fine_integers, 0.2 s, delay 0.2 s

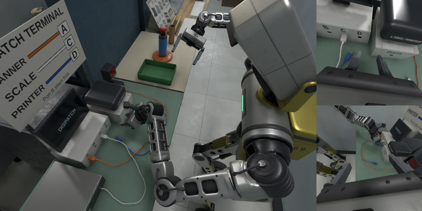R 362 -281 267, 22 84 -49, 91 0 42, 110. L 561 35 83, 72 -5 -70, -7 -100 0, 46. Base. Camera 279 437 778, 18 -60 -78, -96 -29 0
36160,-28095,26682,-14886,-18944,-13016,11000,56118,3487,8318,28696,-996,12147,4589,0,0,0

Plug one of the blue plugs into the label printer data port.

36157,-28090,26659,-14887,-18940,-13016,11000,51564,-4764,7957,28282,-1883,12278,5288,-3,4,1
